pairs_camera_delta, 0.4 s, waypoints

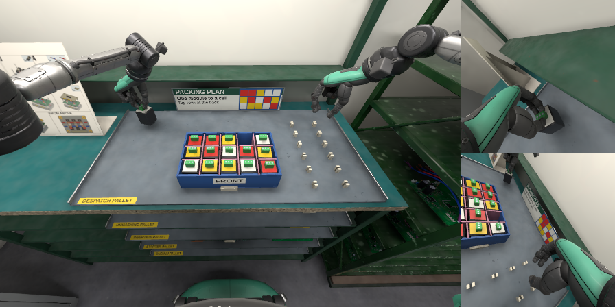R 274 -127 513, 0 67 75, -66 -56 50, 25, tips 15 26 125, 24 67 126, 6 66 126, -10 40 66, -21 40 59. L -323 -175 631, -1 66 75, 94 25 -21, 9, tips 15 -35 124, 24 -58 125, 7 -58 125, -10 -40 58, -21 -40 53. Base. Head -1 43. Camera 461, 0 -66 -75

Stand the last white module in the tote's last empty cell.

R: position x=+0 y=+0 z=+0 thumb thumb_x=+0 thumb_y=+0 thumb_z=+0 index index_x=+0 index_y=+0 index_z=+0 middle middle_x=+0 middle_y=+0 middle_z=+0 ring ring_x=+0 ring_y=+0 ring_z=+0 little little_x=+0 little_y=+0 little_z=+0 | L: position x=+4 y=-36 z=-43 rotation rx=+0.0 ry=+0.5 rz=+0.6 grip=-9 thumb thumb_x=+2 thumb_y=-20 thumb_z=-7 index index_x=-2 index_y=+10 index_z=-4 middle middle_x=-1 middle_y=+10 middle_z=-5 ring ring_x=-1 ring_y=-1 ring_z=-1 little little_x=+1 little_y=+0 little_z=+0
